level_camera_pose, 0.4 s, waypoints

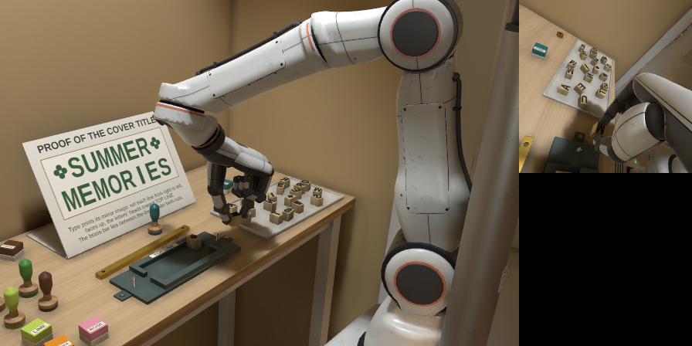R -26 498 1017, 2 100 4, 79 -4 62, 9, tips 22 45 176, 22 87 178, 9 64 89, -15 61 79, -31 59 72. Base. Camera 571, 2 37 93, 100 -5 0
R494625504502600504579496562009t500500500i500500500m500500500r500500500l500500500 B500500500

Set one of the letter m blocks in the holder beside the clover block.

R486625494504600499600496501000t501509498i501492498l501500500
